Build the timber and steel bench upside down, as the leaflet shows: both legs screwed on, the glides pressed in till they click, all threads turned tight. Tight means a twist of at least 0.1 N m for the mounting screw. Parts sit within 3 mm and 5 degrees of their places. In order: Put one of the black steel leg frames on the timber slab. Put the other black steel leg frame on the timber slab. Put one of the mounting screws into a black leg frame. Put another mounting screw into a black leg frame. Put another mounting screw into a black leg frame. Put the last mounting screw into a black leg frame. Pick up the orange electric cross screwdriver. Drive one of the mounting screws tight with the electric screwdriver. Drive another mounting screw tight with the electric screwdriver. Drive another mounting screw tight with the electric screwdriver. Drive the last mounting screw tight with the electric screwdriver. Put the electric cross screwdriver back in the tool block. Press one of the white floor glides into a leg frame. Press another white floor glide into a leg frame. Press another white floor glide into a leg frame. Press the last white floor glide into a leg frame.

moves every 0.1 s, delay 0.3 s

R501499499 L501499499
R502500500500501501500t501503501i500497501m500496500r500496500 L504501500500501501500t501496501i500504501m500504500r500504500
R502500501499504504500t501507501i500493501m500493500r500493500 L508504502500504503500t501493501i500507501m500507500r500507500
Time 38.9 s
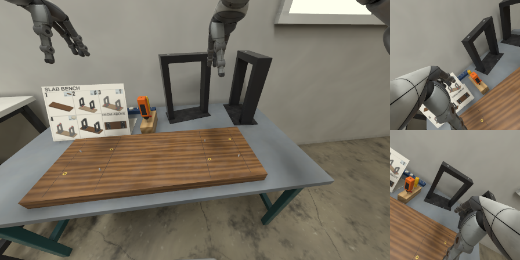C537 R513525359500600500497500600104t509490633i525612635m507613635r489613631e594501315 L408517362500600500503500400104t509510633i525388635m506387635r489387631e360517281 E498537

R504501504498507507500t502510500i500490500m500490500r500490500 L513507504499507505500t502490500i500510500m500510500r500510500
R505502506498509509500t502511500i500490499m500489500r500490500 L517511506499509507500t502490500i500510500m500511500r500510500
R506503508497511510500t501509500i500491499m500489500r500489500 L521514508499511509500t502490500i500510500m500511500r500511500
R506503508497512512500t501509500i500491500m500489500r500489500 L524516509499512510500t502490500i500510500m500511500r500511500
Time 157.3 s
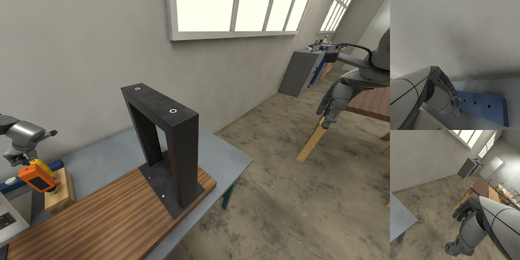C537 R590552333500600500560500580062t512512634i525590635m506590635r489591631e644524265 L301634354492598480600507493000t518461622i519438623m507452569r489455562e357546290 E498537

L534502497499490500500
L527505491500493500500
L519507489500496500500
L511505490499498499500
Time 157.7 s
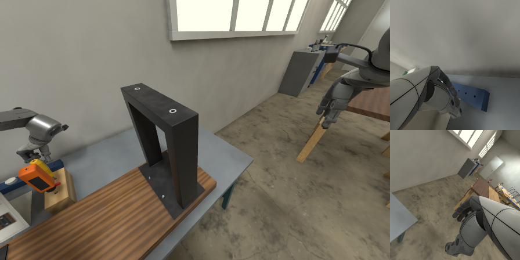C537 R590552333500600500560500580062t512512634i525590635m506590635r489591631e644524265 L315633357495598479599507509000t518461622i519439623m507452569r489455562e361543295 E498537

L505502494499499499500t500495498
hold
L501499499
hold
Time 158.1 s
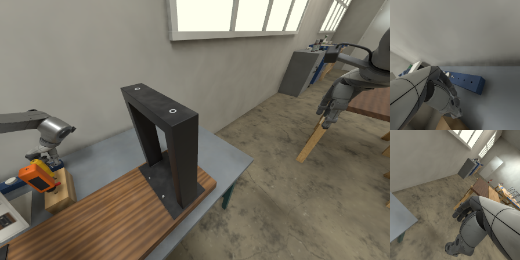C537 R590552333500600500560500580062t512512634i525590635m506590635r489591631e644524265 L322636354496598479599507515000t518461622i519439623m507452569r489455562e360543294 E498537

hold
R501497499 L500497499
R501492499e500493501 L500492499e501495502
R500487499e500487501 L501486499e501488502
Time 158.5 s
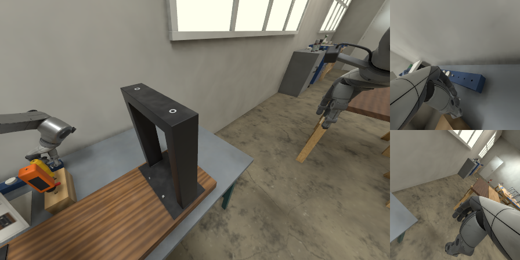C537 R590552333500600500560500580062t512512634i525590635m506590635r489591631e644524265 L322636353497598478599507515000t518461622i519438623m507452569r489455562e360543294 E498537

R500483498e500483501 L501481499e501484502
R501479498e500484503 L501478499e501483501
R501477499e500483504 L500476500e501481501
R500478499e500482503 L500477500e501481502
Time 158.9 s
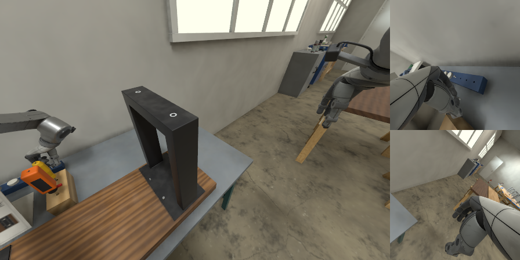C537 R590552333500600500560500580062t512512634i525590635m506590635r489591631e644523265 L323635353497598478599507515000t518461622i519438623m507452569r489455562e360542293 E498537

R500481499e500482502 L500481499e501483502
R500481499e500483502 L501481499e501484502
R501483499e500484502 L501482499e501485502
R501483499e501484502 L501482499e501485503
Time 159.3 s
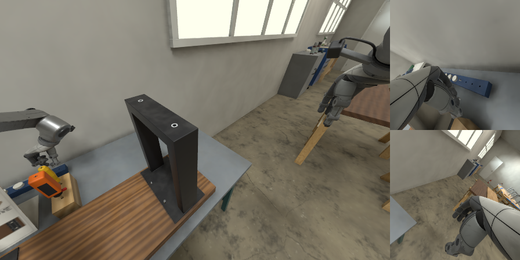C537 R590551333500600500560500580062t512512634i525590635m506590635r489591631e644523265 L322634353497598478599507515000t518461622i519438623m507452569r489455562e360542293 E498537

R501481499e500482502 L500481499e501483503
R500480499e500481502 L500480499e501482502
R500480498e500482502 L500480499e501482502
R500481498e500482502 L501480499e501482502
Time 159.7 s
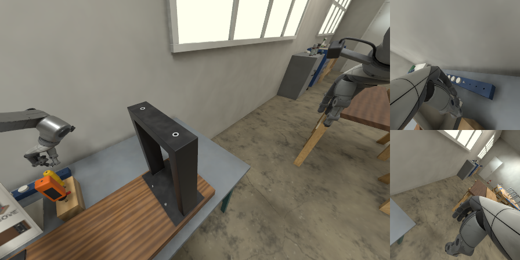C537 R590551333500600500560500580062t512512634i525590635m506590635r489591631e644524265 L322634353497598478599507515000t518461622i519438623m507452569r489455562e360542293 E498537

R501481499e500482502 L501480499e501483502
R501481499e500482502 L501480499e501483502
R501481499e500482502 L500480499e501483503
R500481499e500482502 L500480499e501483503
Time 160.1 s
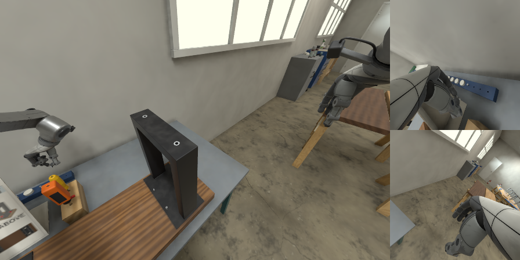C537 R590551333500600500560500580062t512512634i525590635m506590635r489591631e644524265 L323634353497598478599507515000t518461622i519438623m507452569r489455562e360542293 E498537

R500481499e500483502 L500481499e501484503
R500482499e500484502 L501481499e501484502
R501484499e501485502 L501483499t499495498i500504499e501485503
R501481498e501483502 L501481499t499495498e501483503
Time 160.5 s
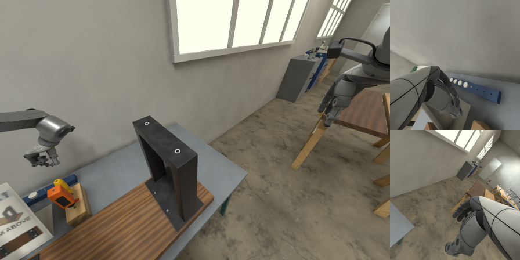C537 R590550333500600500560500580062t512512634i525590635m506590635r489591631e644523265 L322634353497598478599507515000t518461622i519438623m507452569r489455562e360542293 E498537

R501480498e500481502 L500480499t500496499e501482503
R500479499e500480502 L500479499t500496499e501482502
R500480499e500481502 L500480499t499496499e501483502
R500481499e500482502 L501480499t499496499e501482502
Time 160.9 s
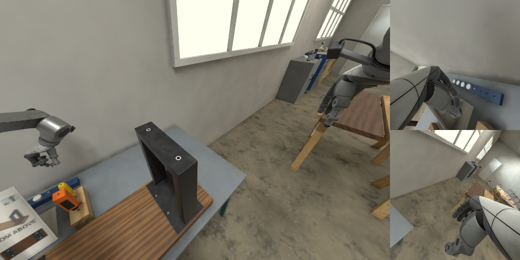C537 R590551333500600500560500580062t512512634i525590635m506590635r489591631e644524265 L322634353497598478599507515000t518460622i519438624m507452569r489455562e360542293 E498537

R501481499e500483502 L501480499t499496499e501482502
R501482498e500484502 L501482499t499496498e501484503
R501486498e501484501 L500485499t499496498i501504498e502486504
R501492499e501488500 L500491499t499496498e502491504
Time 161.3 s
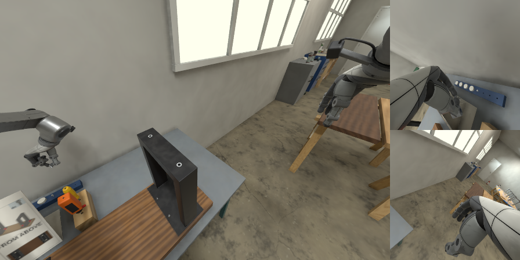C537 R590551333500600500560500580062t512512634i525590635m506590635r489591631e644523265 L323634353497598478599507515000t518461622i519438624m507452569r489455562e360542293 E498537

Re500494502 Lt499496499
R500499499 Lt499496499
L501498499t499496499
Lt499496499
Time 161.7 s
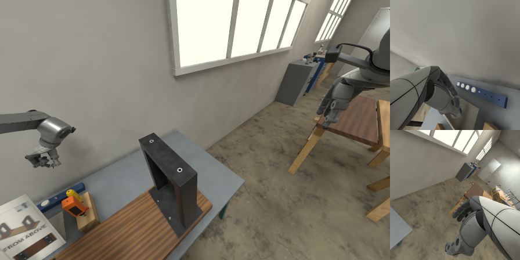C537 R590553333500600500560500580062t512512634i525590635m506590635r489591631e644524264 L322636353497598478599507515000t518461621i519438624m507452569r489455562e360543294 E498537

Lt499496499
Lt499496499 B500499500
Lt499496498 B502495498
Lt499496498 B506488496
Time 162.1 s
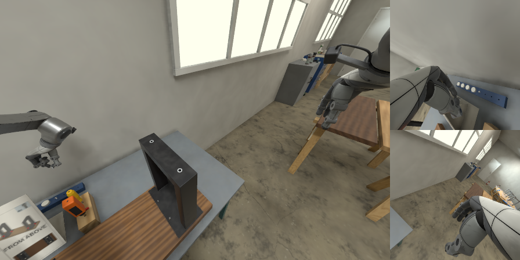C537 R590553333500600500560500580062t512512634i525590635m506590635r489591631e644524264 L323636353497598478599507515000t518461622i519438624m507452569r489455562e360543293 E498537

Lt499496498 B509480494
Lt499496499 B512472491
Lt499497499 B515465489
Lt499498500i500502499m500500501r500500501 B519458487
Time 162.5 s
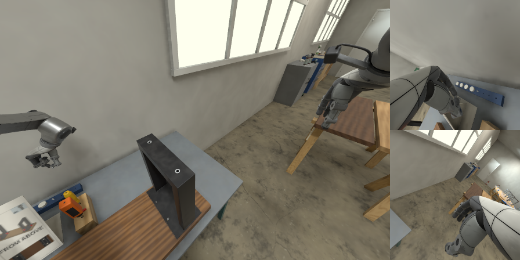C537 R591552333501600500560500580062t512512634i525590635m506590635r489591631e646524265 L323637354497598479599506515000t518461621i519438624m507452569r489455562e362543294 E498537

Lt499498500m500501502r500500502 B521452485
Lt499498500m500501503 B523447483
Lt499497499r500501502 B525442482
Lt499497499i501503499m500500502 B526439481
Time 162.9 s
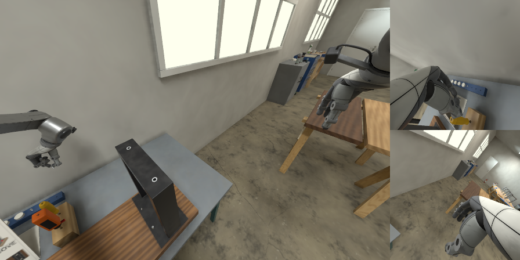C537 R590553333500600500560500580062t512512634i525590635m506590635r489591631e645524265 L323636354497598478599507515000t518461622i519438624m507452570r489455563e361543294 E498537

Lt499497499 B527437481
Lt499497499 B528435480
Lt499497499 B528434479
Lt499497499 B528434479
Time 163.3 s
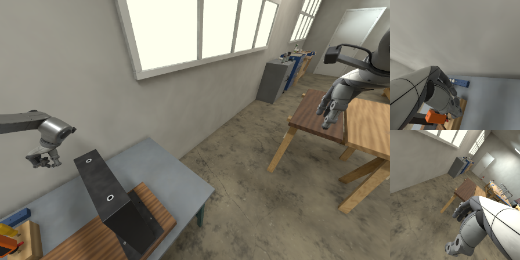C537 R590553333500600500560500580062t512512634i525590635m506590635r489591631e644524264 L323636353497598478599507515000t518461622i519438624m507453573r489456565e360543293 E498537

Lt499497499 B528436480
Lt499497499 B526439481
Lt499497499 B525442482
Lt499497499 B523446483
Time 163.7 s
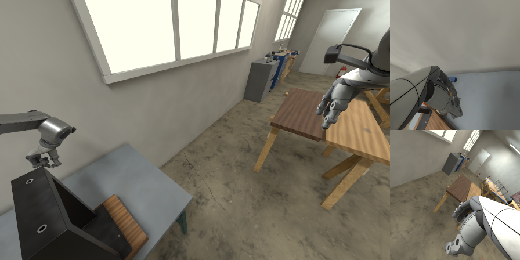C537 R590553333500600500560500580062t512512634i525590635m506590635r489591631e644524264 L322636353496598478599507515000t518461622i519438624m507453573r489456565e360543293 E498537

Lt499497499 B521451485
Lt499497499 B518457487
Lt499497499 B516464489
Lt499497499 B513471491
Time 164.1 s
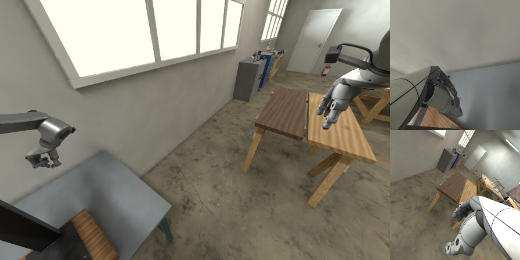C537 R590553333500600500560500580062t512512634i525590635m506590635r489591631e644524264 L322636353496598478599507515000t518461622i519438624m507453573r489456565e359543293 E498537

Lt499497499 B510478493
Lt499497499 B506486495
Lt499497499 B503494498
Lt499497499
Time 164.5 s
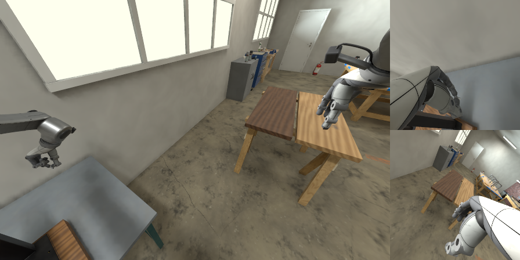C537 R590553333500600500560500580062t512512634i525590635m506590635r489591631e643524264 L322636353496598478599507515000t518461622i519438624m507453573r489456565e359543293 E498537

Lt499497499
Lt499497499
Lt499497499
Lt499497499
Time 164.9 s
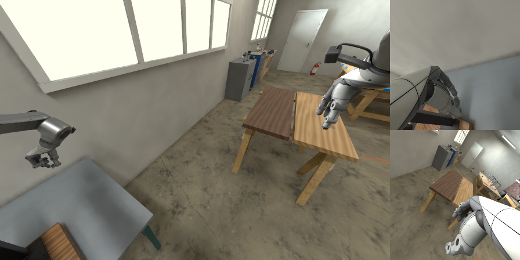C537 R590553333500600500560500580062t512512634i525590635m506590635r489591631e644524264 L322636353497598478599507515000t518461622i519438624m507453573r489456565e360543293 E498537

Lt499497499
Lt499497499
Lt499497499
Lt499497499
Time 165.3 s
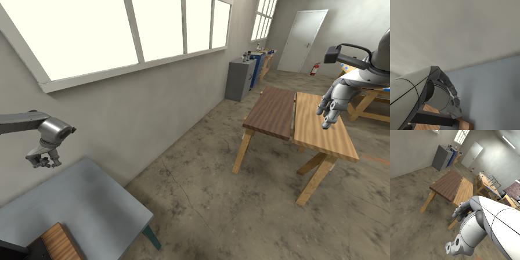C537 R590553333500600500560500580062t512512634i525590635m506590635r489591631e644524264 L322636353497598478599507515000t518461622i519438624m507453573r489456565e360543293 E498537

L501499498t499497499
L505502493t499497499
L509505486t499497499
L514509477500501500500t499497499
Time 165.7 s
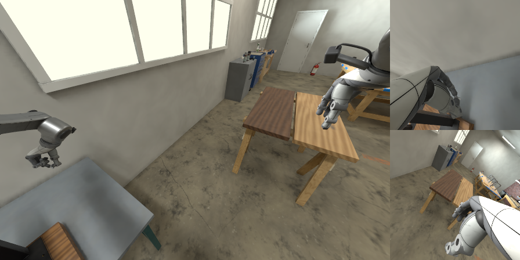C537 R590553333500600500560500580062t512512634i525590635m506590635r489591631e644524265 L323636353497598478599507515000t518461622i519438624m507453573r489456565e360543293 E498537

L517514470t499497499
L518521465500501500500t499497499
L517526462500502500500t499497499
L515530461t499497499i500504498
